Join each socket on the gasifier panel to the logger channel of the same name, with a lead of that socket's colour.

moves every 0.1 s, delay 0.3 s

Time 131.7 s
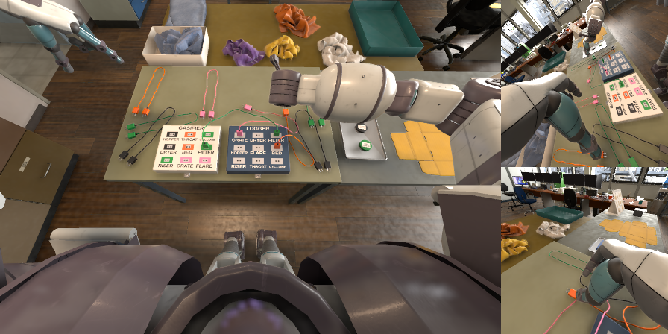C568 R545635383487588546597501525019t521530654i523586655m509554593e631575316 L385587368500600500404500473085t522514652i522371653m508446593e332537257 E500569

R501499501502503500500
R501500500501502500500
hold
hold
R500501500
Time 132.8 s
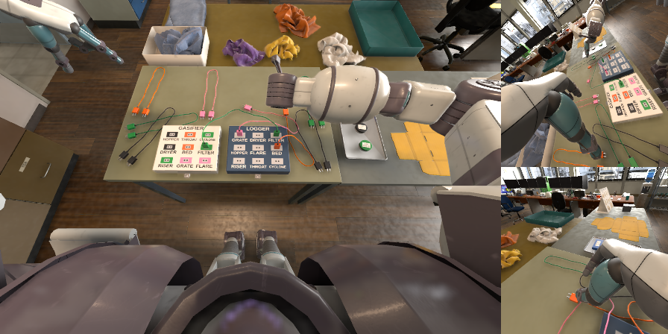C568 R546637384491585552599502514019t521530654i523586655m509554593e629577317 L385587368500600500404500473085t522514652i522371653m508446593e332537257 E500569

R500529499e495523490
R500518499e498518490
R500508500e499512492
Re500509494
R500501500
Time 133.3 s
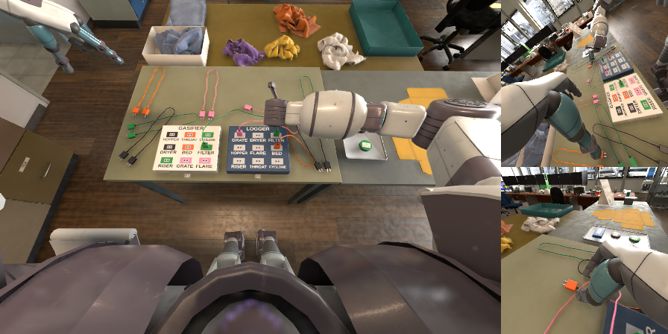C568 R546660384492585552599501514019t521530654i523586655m509554593e625588314 L385587368500600500404500473085t522514652i522371653m508446593e332537257 E500569

hold
hold
hold
hold
hold
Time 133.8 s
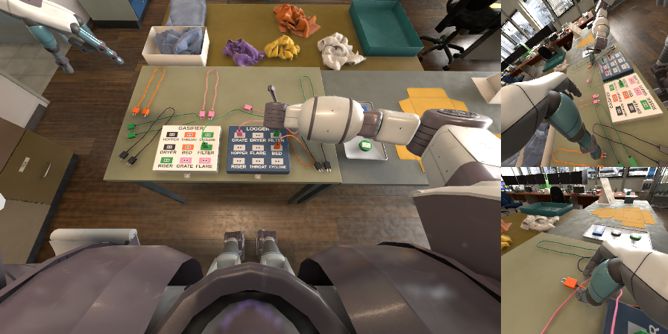C568 R546662384491585552599502514019t521530654i523586655m509554593e625592311 L385587368500600500404500473085t522514652i522371653m508446593e332537257 E500569

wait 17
R500492500e501505495
R500483500e502508492
R500472500
R501464499
R500457500e505484506
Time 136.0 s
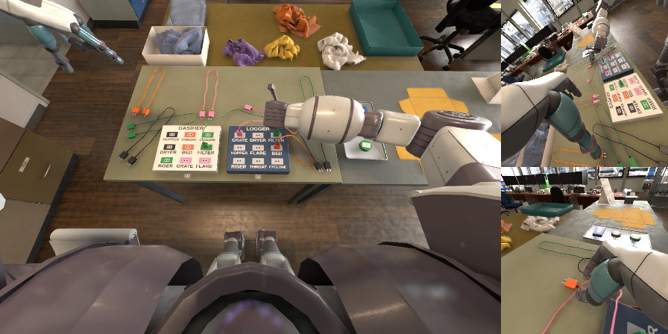C568 R546660384491585552599502514019t521530654i523586655m509554593e625593311 L385587368500600500404500473085t522514652i522371653m508446593e332537257 E500569

R499458500e504483508
R500461501e503485507
R500469500e502488505
R500477501
R500487500
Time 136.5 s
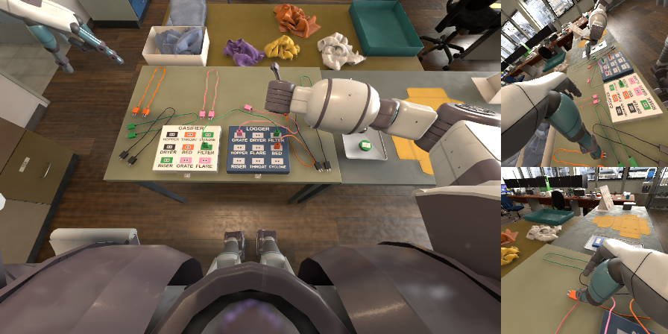C568 R546639384491585552599502514019t521530654i523586655m509554593e628588312 L385587368500600500404500473085t522514652i522371653m508446593e332537257 E500569

R500495500
R500497501
hold
hold
hold
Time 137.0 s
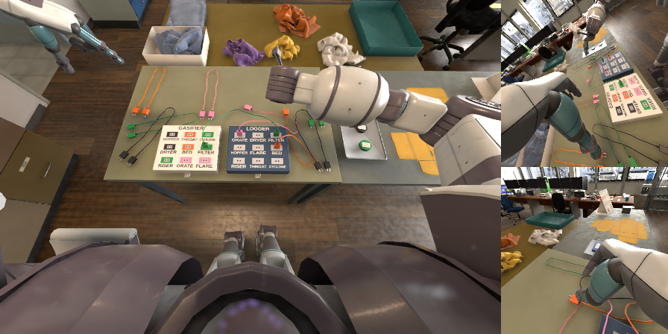C568 R546631384491585552599502514019t521530654i523586655m509554593e629584313 L385587368500600500404500473085t522514652i522371653m508446593e332537257 E500569

hold
B498500500
B487501499
B472502499
B460503498
B458503498
R500496494 B465502499
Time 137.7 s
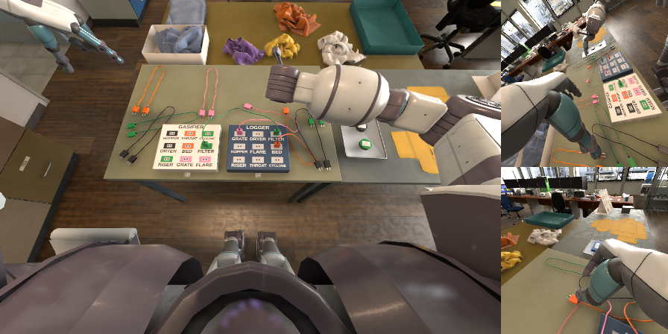C569 R546631383491585551599502514019t521530654i523586655m509554593e628584313 L385588368500600499404500473085t522514652i522371653m508446593e332537256 E500569

B481501500
hold
hold
hold
hold
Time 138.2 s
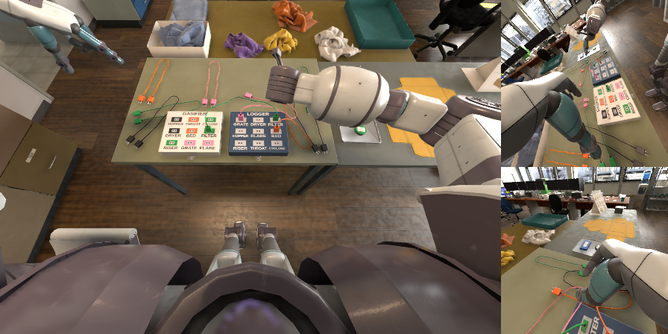C568 R546629385491584553599501514019t521530654i523586655m509554593e629584317 L385586369500600501404500473085t522514652i522371653m508446593e332538260 E500569

hold
hold
hold
hold
hold
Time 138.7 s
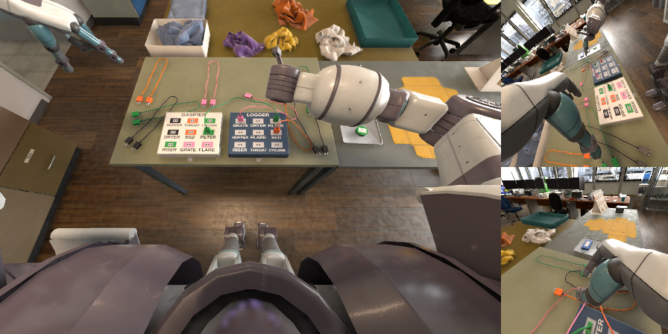C568 R546630384491585552599502514019t521530654i523586655m509554593e629584314 L385587368500600500404500473085t522514652i522371653m508446593e332537258 E500569

R500500500 L500500500
hold
R500499499
R500502506500501500500e498497504
R500505518500502500500e494492510
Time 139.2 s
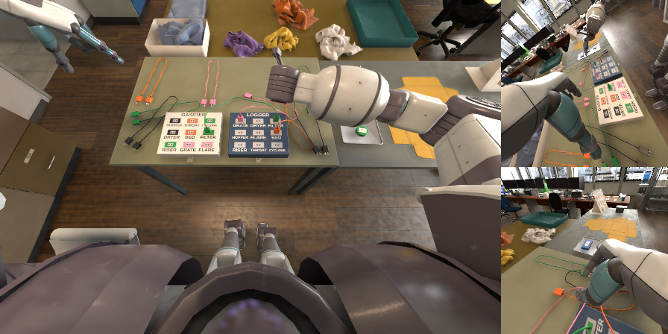C568 R546630384491585552599502514019t521530654i523586655m509554593e629584313 L385587368500600500404500473085t522514652i522371653m508446593e332537257 E500569

R500506530499503500500e489487516
R501505537500505500500e486483520
R502503536500505500500e486482520
R503501529500504500500e489485516
R502499517501503500500e494490509
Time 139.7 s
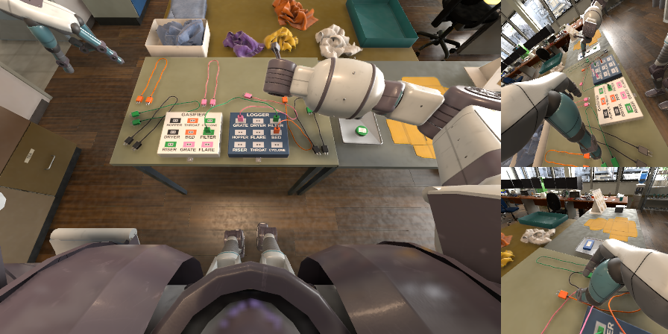C568 R546632393493585552599502510019t521530654i523586655m509554593e626581317 L385587368500600500404500473085t522514652i522371653m508446593e332537257 E500569

R502499506
hold
hold
hold
R499510500
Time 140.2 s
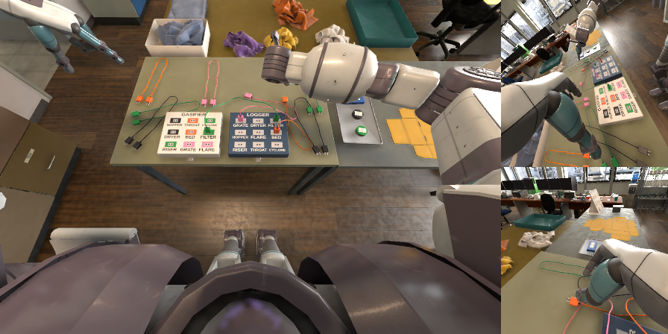C568 R548633404496585553600502504019t521530654i523586655m509554593e621575324 L385587368500600500404500473085t522514652i522371653m508446593e332537257 E500569

R499523500
R500539500e495516497
R500547500e493518497
R499548500500499500500e492519496
R499542500e493517496
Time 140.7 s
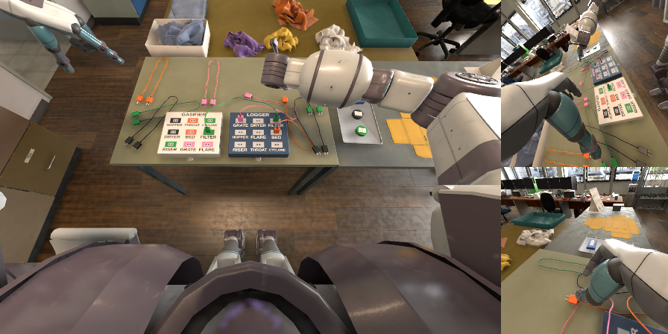C568 R548640404497585553600501504019t521530654i523586655m509554593e620577324 L385588368500600500404500473085t522514652i522371653m508446593e332537257 E500569

R500529499
R500518499
R500508500
hold
hold
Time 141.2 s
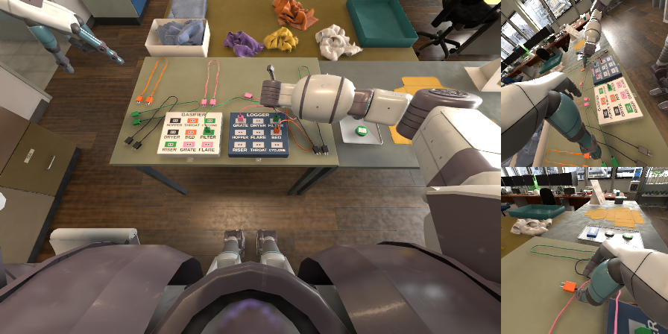C568 R547661403496585553600501505019t521530654i523586655m509554593e617586321 L385587368500600500404500473085t522514652i522371653m508446593e332537257 E500569

R500500500
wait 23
R500499500
R500492500
R500483500
R500472500e506486503
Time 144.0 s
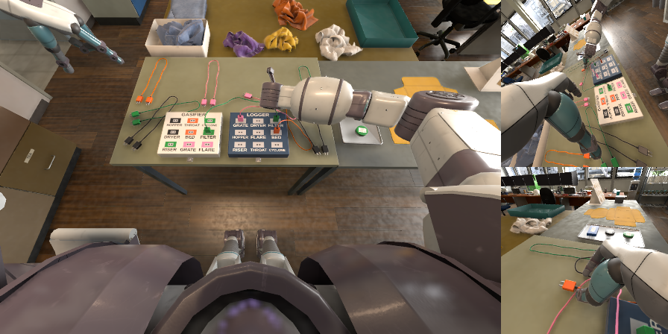C568 R547662403496585553600501505019t521530654i523586655m509554593e616587321 L385587368500600500404500473085t522514652i522371653m508446593e332537257 E500569

R500463500e507482505
R500457501e507481505
R501458500e507482504
R501461500e506483504
R500468500e504486503
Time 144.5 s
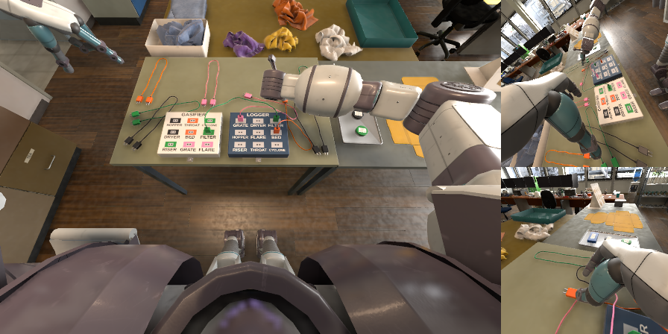C568 R547648404496585553600502505019t521530654i523586655m509554593e619582322 L385587368500600500404500473085t522514652i522371653m508446593e332537257 E500569

R500479500
R500486501
R500494500
hold
hold
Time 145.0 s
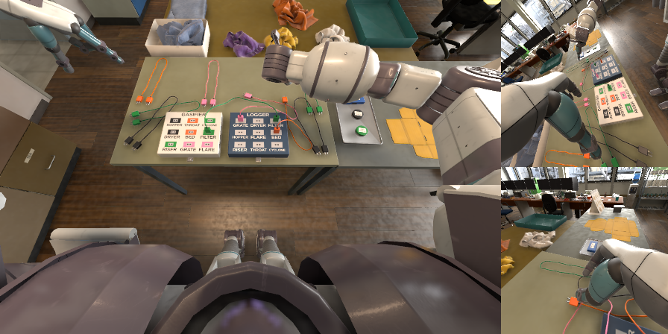C568 R547631404496585553600502505019t521530654i523586655m509554593e622574324 L385587368500600500404500473085t522514652i522371653m508446593e332537257 E500569

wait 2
R500501500
R500504499500501500500
R500508498
R500507498
hold
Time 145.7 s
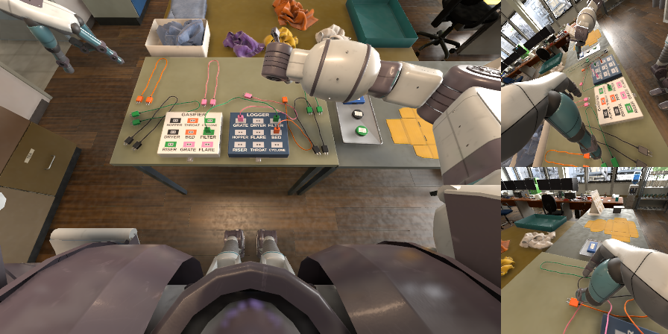C568 R547630404496585553600501505019t521530654i523586655m509554593e622574324 L385587368500600500404500473085t522514652i522371653m508446593e332537257 E500569

hold
hold
hold
R500508500
R500516500
R500527500
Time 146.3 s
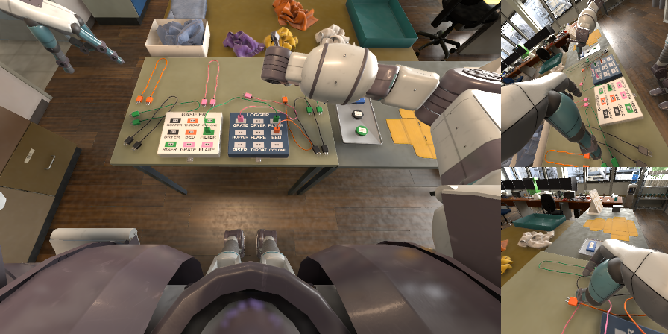C568 R547632403497585553600501504019t521530654i523586655m509554593e621575324 L385587368500600500404500473085t522514652i522371653m508446593e332537257 E500569

R500534500e496513497
R500540500e494514497
R499539500e494515497
R499535500e494515496
R500530499e495513496
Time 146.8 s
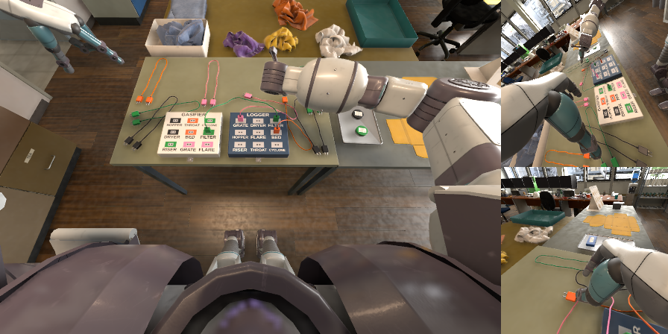C568 R548646403497585553600501504019t521530654i523586655m509554593e620580323 L385587368500600500404500473085t522514652i522371653m508446593e332537257 E500569

R500520500e497507498
R500513499
R500506500
hold
hold
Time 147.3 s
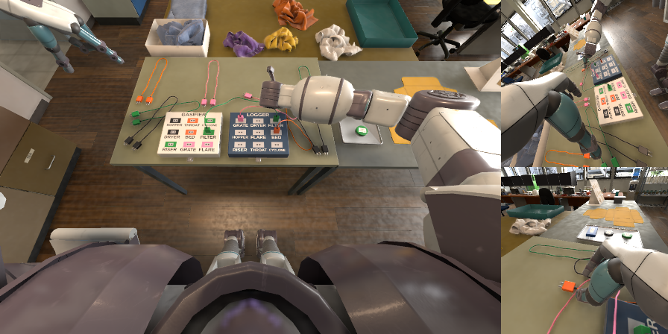C568 R547661403497585553600501504019t521530654i523586655m509554593e616587321 L385587368500600500404500473085t522514652i522371653m508446593e332537257 E500569

hold
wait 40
R500504506502500501500e499509495
R499508512505500501500e496518491
R499514516507499500500e493524490
R499516517508499500500e491525490
